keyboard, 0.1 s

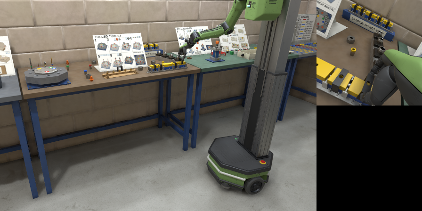R 208 524 2156, -16 98 -9, -49 0 87, 27, tips 15 18 124, 14 74 125, 6 45 62, -10 43 56. Base. Camera 1472, 1 41 91, 100 -3 0

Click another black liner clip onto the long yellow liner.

> a1 f3 x15
